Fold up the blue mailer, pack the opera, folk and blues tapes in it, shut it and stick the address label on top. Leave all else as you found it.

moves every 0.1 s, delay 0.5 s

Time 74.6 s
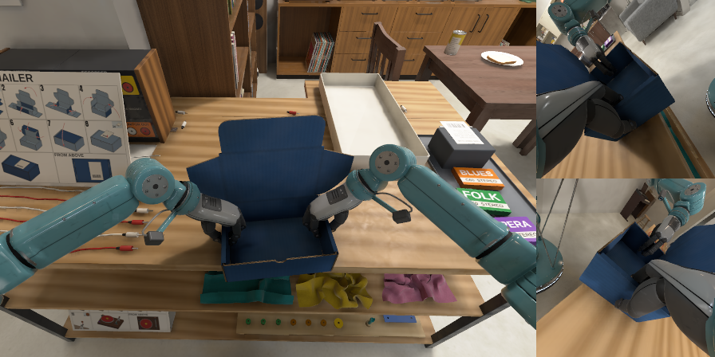C546 R531634332499600500400499495003t515537624i521555625m504556625e591589277 L476633328500600500402501482003t516462624i526445625m505442625e400585278 E500546

R501480499e492481495 L499479500e508486493
R501486500e492484496 L499486501e508488493
R501495501499500500500e493492498 Le507496495
Re496499500
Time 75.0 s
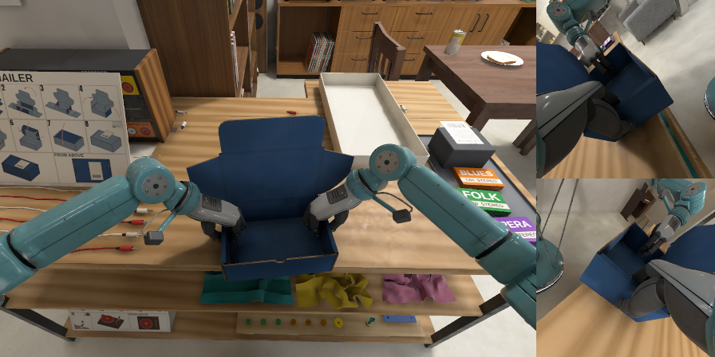C546 R531634332500600500400500495003t515537624i521555626m504557625e591590276 L476633328500600499401500483003t514461624i518444625m504442625e401586277 E500546

hold
hold
L499499500
Rt501528487m501490495 B500499500
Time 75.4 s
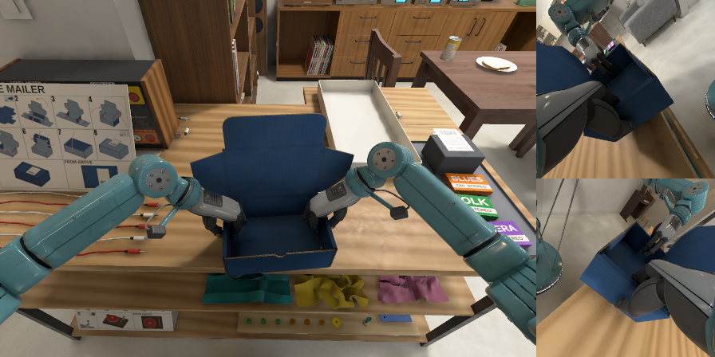C546 R531635336499600501400499495003t515537624i521555626m504557625e586592277 L476634331500600500401500483003t513461624i518444625m504442625e405590277 E500546

B502495500
B506487500
B511476499
B516466498
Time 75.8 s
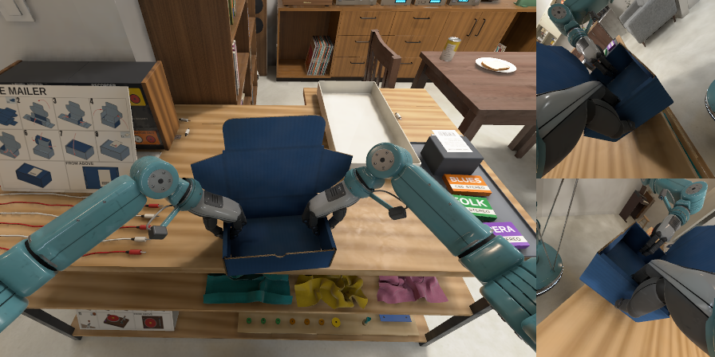C546 R531636336499600500400499495003t515537624i521555626m504557625e586592277 L476634331500600500401500483003t513461624i518444625m504442625e405590277 E500546

L501500501499500501500 B520458498
B523452498
Lt506472487i501520491m501513494 B525448498
B526444498
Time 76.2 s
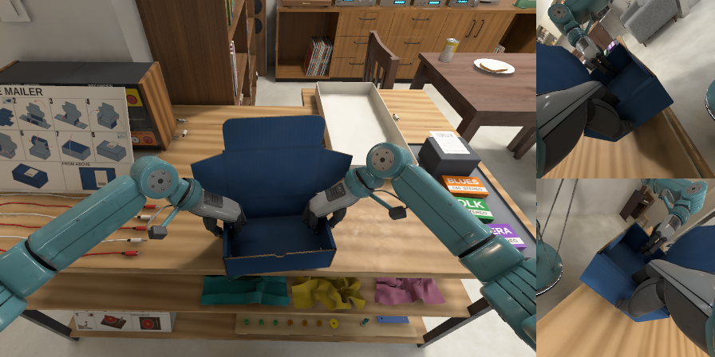C546 R531636336499600500400499495003t515537624i521555626m505557625e587592278 L477634332501600500401501483003t513461624i518444625m504442625e406590277 E500546

B527443498
Li493516492 B527443498
B526446498
B523450498
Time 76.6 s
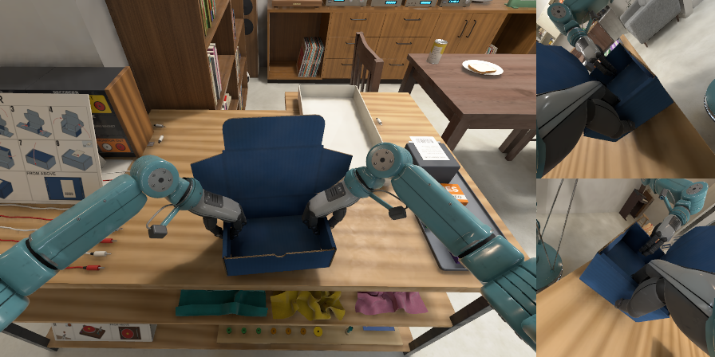C546 R531636336499600500400499495003t515537624i521555626m505557625e586592277 L476634331500600499401500483003t514461624i521444625m504442625e405590277 E500546

B520456499
Li496518492 B517463499
B514472499
B509482499
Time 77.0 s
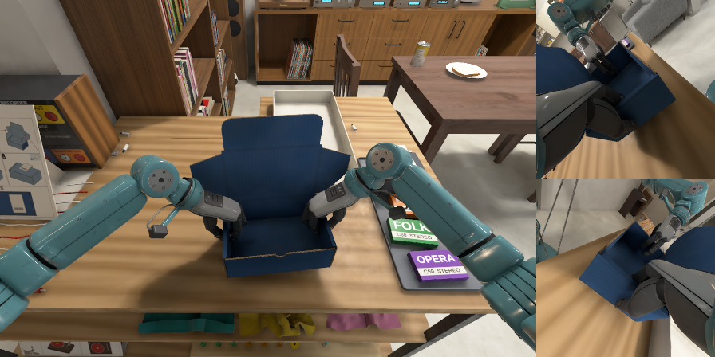C546 R531636336499600500400499495003t515537624i521555626m505557625e586592277 L476634331500600499401500483003t517462624i525444625m504443625e405590277 E500546

B504492500
hold
hold
hold
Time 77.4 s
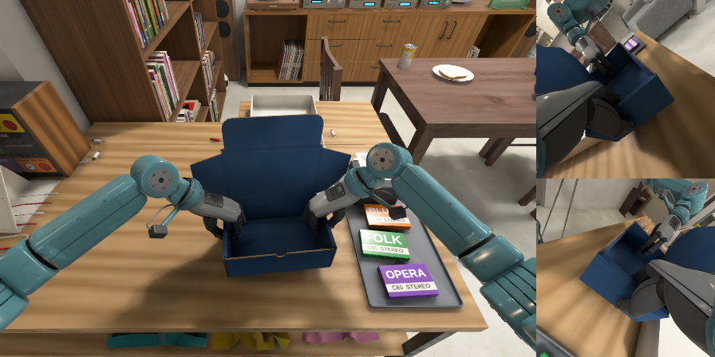C546 R531636336499600500400499495003t515537624i521555626m505557625e585592277 L476634331500600499401499483003t516462624i523444625m504442625e405590277 E500546

hold
hold
hold
R496505494500502500500 L495507496500503500500
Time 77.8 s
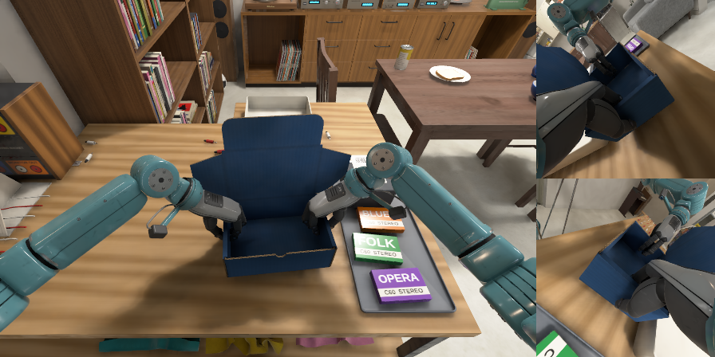C546 R531636336499600500400499495003t515537624i521555626m505557625e586592278 L476634331500600499401500483003t516462624i523444625m504442625e405590278 E500546

R493509487500504500500 L490515493500505500500
R492511485500504500500 L489517492500505500500
R493511485500504500500 L489516493500505500500
R494511487500504500500 L492514495
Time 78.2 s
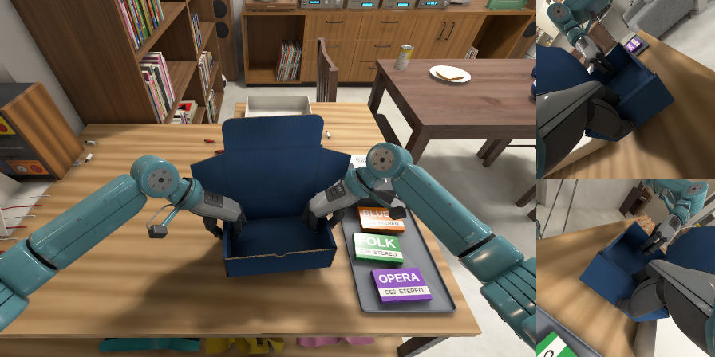C546 R531636336499600500400499495003t515537624i521555626m505557625e586592277 L476634331500600499401500483003t516462624i523444625m504442625e405590277 E500546

R496511490500503500500 L496512498500501501500i496519491m501513493
R498510495 L498510499
R499508498 L499509500
R499504499500500500500
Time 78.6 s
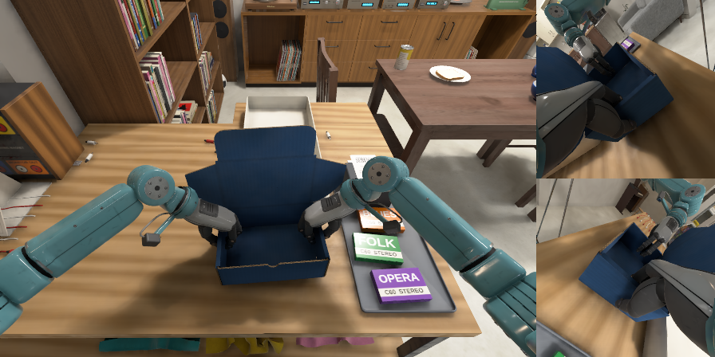C546 R527640330499600500400499501003t515538624i521555626m505557625e587596272 L472641328500600499400500491003t516462624i523444625m504442625e403592275 E500546

hold
hold
Rt501515495i499490496m500495497
R499500500t499500500i500499500m500499500
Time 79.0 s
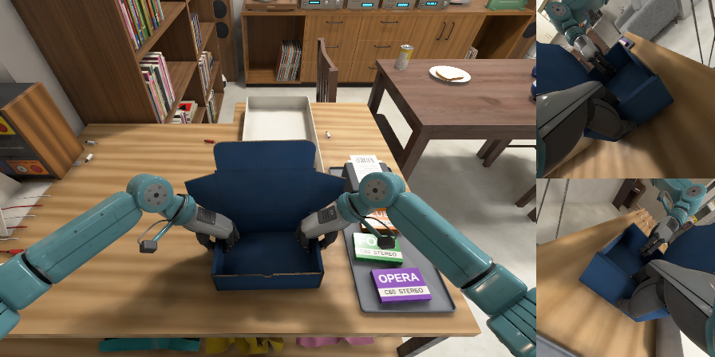C546 R526644328499600500400499504003t515537624i521555626m505556625e587599270 L472644328500600500400500492003t515462624i517444625m505443625e403593274 E500546

Rt500499500i500501500m500501500
R499500500t500499500i500502500m500502500
R500497500t500499500i500502500m500503500
R500492500t500498500i500503500m500503500
R500481501t501492499i500510499m500508500
R500472502t501487499i500515499m499513500
R500466502t500484500i500518500m499515500 Lt503472487
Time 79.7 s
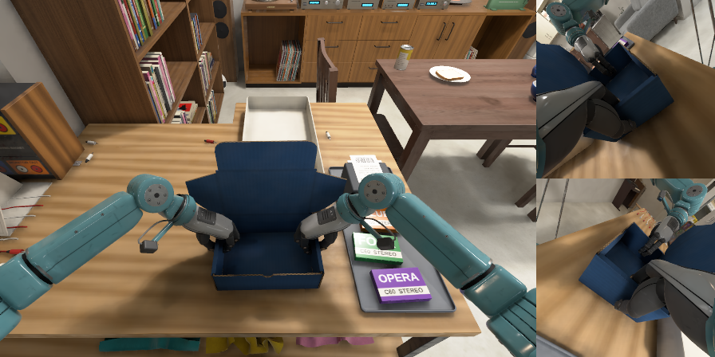C546 R526644328499600500400499504007t515535624i522556626m505557625e587599270 L472644328500600500400500492003t515462624i517444625m505443624e403593274 E500546

R500463501499501502500t500482500i500518500m499516500
R505463504498507513500i500513500m500513500
R511465506496513525500t500492500
R515467507495516531500m500504500
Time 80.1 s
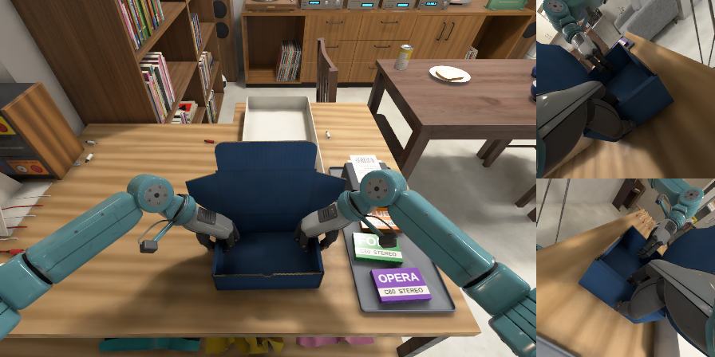C546 R526638327499600500400499504018t515530624i522563625m505563625e589597271 L472644328500600500400500492003t515462624i517444625m505443624e403593274 E500546

R515467507495517532500
R514468507495517533500
R514469507495517533500
R514469507495517532500
